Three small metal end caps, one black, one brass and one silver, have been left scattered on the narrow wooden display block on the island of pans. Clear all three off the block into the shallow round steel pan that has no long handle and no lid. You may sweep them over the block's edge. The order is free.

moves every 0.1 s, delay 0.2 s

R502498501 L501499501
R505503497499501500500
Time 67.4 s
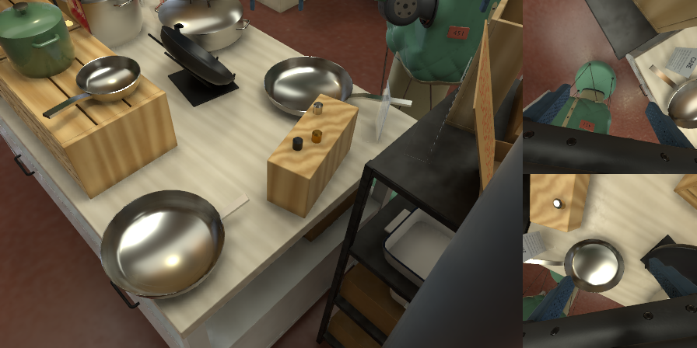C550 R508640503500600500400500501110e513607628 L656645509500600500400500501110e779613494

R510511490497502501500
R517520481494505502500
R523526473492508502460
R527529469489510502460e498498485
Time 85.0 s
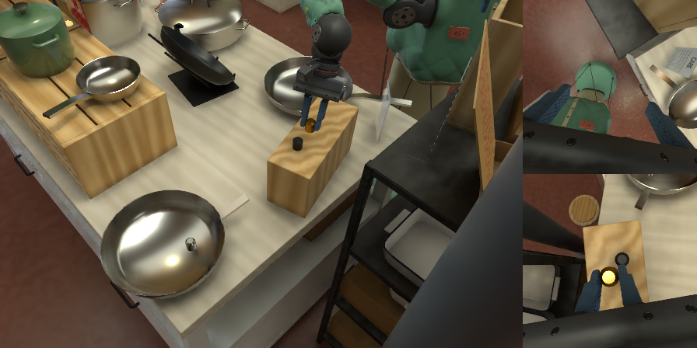C550 R526680435483591462409500541025e518600580 L656645509500600500400500501110e779613494

R451502481e491518476
R451503481e492520474
R451507481
R451510481
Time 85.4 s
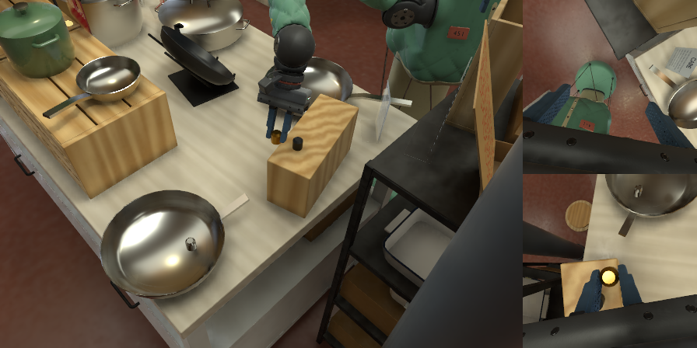C550 R505682426483591462409500541025e513607574 L656645509500600500400500501110e779613494

R451512481
R452514482
R453516482e497524465
R454517482
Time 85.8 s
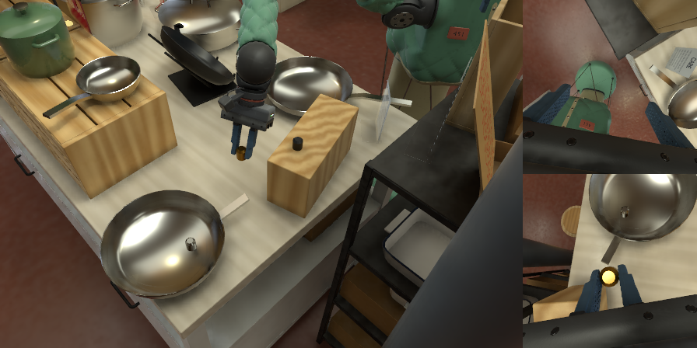C550 R484687417483591462409500541025e509617566 L656645509500600500400500501110e779613494

R456520482
R457523484499501501500
R458527484
R459530484
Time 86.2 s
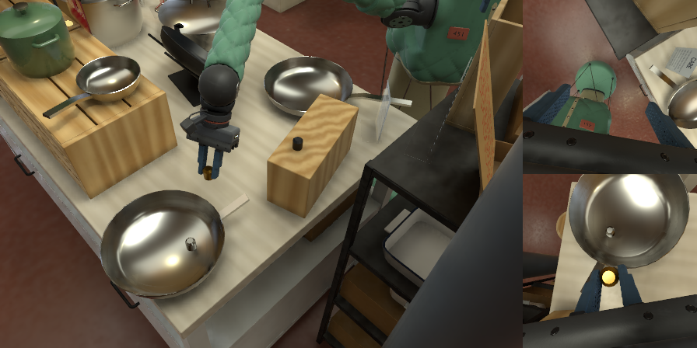C550 R465695409483591462409500541025e507626554 L656645509500600500400500501110e779613494

R464534486
R467536487
R471540489
R477543491
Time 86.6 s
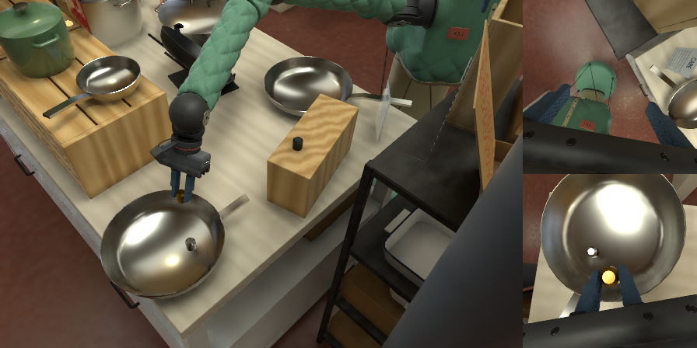C550 R448709402483591462409500542025e507639542 L656645509500600500400500501110e779613495

R484543495
R491536497e507532473
R497527500
R501518500500500501535
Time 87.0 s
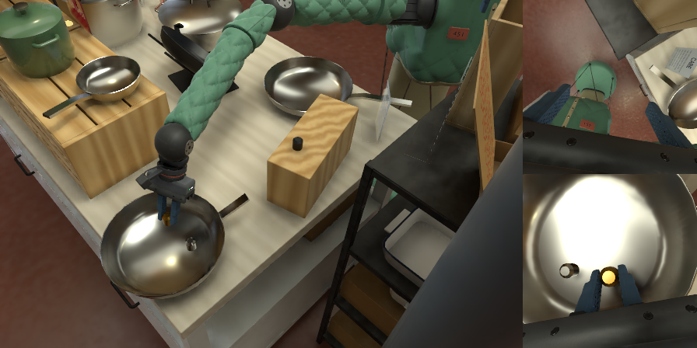C550 R439727398483591462409500542025e508653531 L656645509500600500400500501110e779613495

R502509502
hold
hold
hold
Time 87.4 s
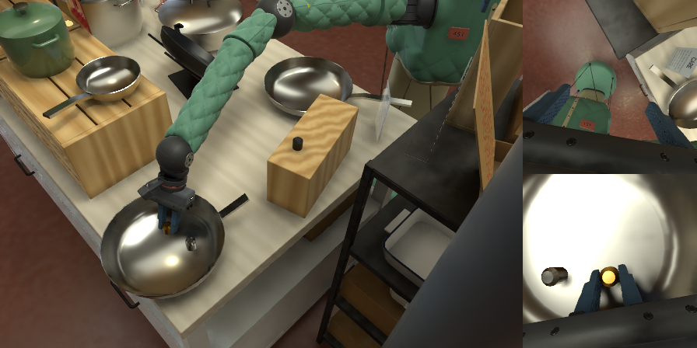C550 R438735398482591462409500542037e508657529 L656645509500600500400500501110e780613495

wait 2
R502497502
hold
R502497502
hold
R502495502
R503484502
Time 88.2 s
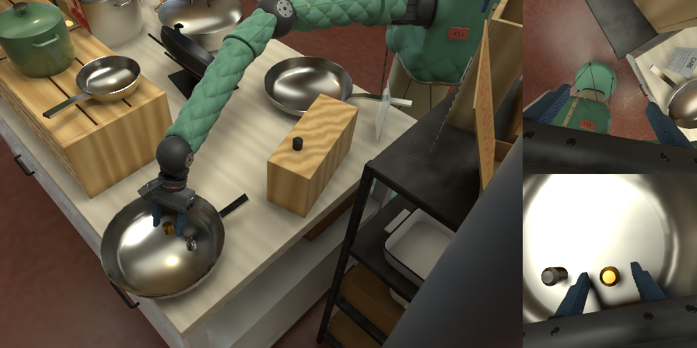C550 R438735398482591462409500542060e508657529 L656645509500600500400500501110e779613495

R505471503
R510457505
R516448508
R523445511
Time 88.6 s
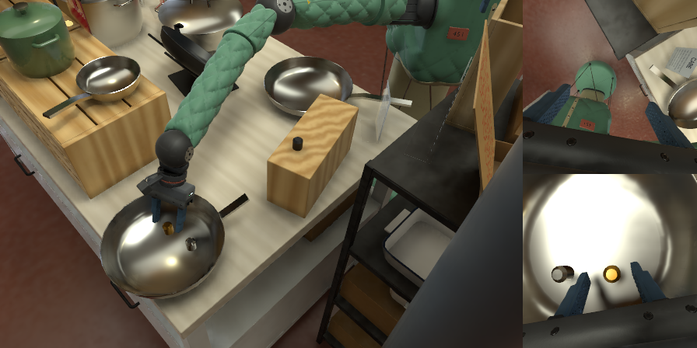C550 R439728398482591462409500542060e508654530 L656645509500600500400500501110e779613495

R529447514e503471514
R534454516e503471517
R538457517e503472519
R542461518500500499500e503474521
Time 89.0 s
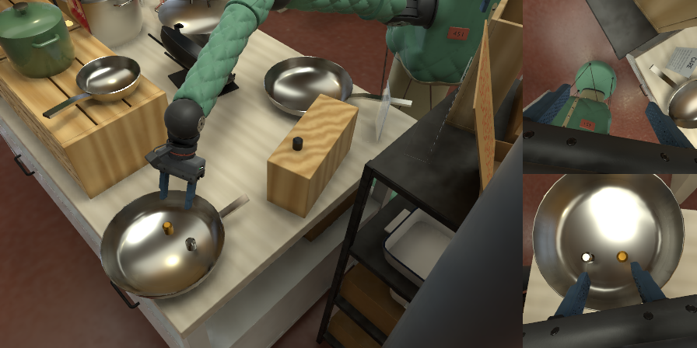C550 R448708402482590462409499542060e507641539 L656645509500600500400500501110e780613495

R545465520
R548469521
R550473522
R552476522
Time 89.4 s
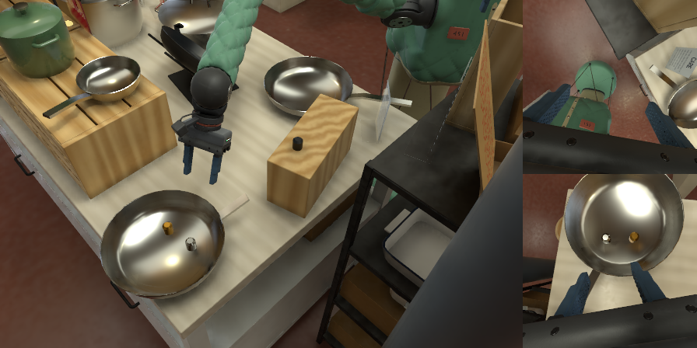C550 R465693410482590461409500542060e507628552 L656645509500600500400500501110e779613494

R552480521e507480516
R553484522e509479514
R554488522e509481513
R555492523e508484512
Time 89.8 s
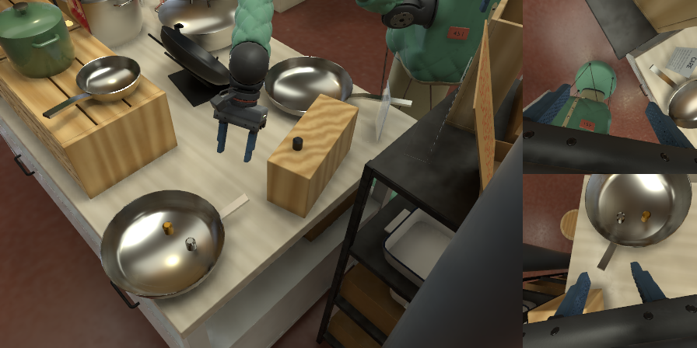C550 R485684419482590461409500542060e508618565 L656645509500600500400500501110e779613494

R555495523e509484510
R552499522e509485507
R549503520e509487504
R539505516e507491500
